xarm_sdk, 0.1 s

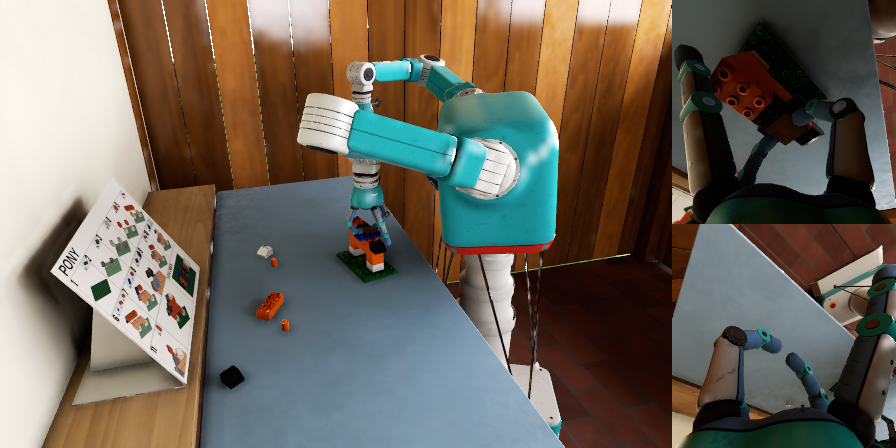R 396 -345 199, 1 0 -100, -29 96 -1, 11, tips 0 -13 111, 96 0 108, 0 12 111, -92 0 112. L 309 129 102, 0 0 -100, -79 -61 0, 27, tips 0 20 110, 93 0 112, 0 -20 110, -98 0 106. Base. Camera 126 1216 651, 21 -88 -43, -98 -21 -5
right.set_servo_cartesian([396.1, -345.0, 199.5, -179.7, 0.3, -163.1])
right.set_gripper_position(77)
right.move_thumb(0.0, -12.5, 111.1)
right.move_index(96.0, 0.0, 108.4)
right.move_middle(0.0, 12.3, 110.7)
right.move_ring(-91.7, 0.0, 112.4)
left.set_servo_cartesian([309.2, 129.2, 101.9, -180.0, -0.2, -52.2])
left.set_gripper_position(179)
left.move_thumb(0.0, 20.4, 110.3)
left.move_index(92.9, 0.0, 111.5)
left.move_middle(0.0, -19.5, 110.5)
left.move_ring(-98.1, 0.0, 106.4)
base.move(0.0, 0.0, 0.0)

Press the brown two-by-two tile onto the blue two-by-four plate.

right.set_servo_cartesian([396.1, -345.0, 199.4, -179.7, 0.2, -163.1])
right.set_gripper_position(79)
right.move_index(96.3, 0.0, 108.2)
right.move_middle(0.0, 12.5, 110.9)
right.move_ring(-95.2, 0.0, 109.1)
left.set_servo_cartesian([309.9, 129.2, 98.6, -180.0, -0.2, -52.1])
left.set_gripper_position(78)
left.move_thumb(0.0, 6.6, 101.0)
left.move_index(93.3, 0.0, 111.1)
left.move_middle(0.0, 0.6, 95.4)
left.move_ring(-97.3, 0.0, 106.7)
base.move(0.1, 0.0, 0.0)
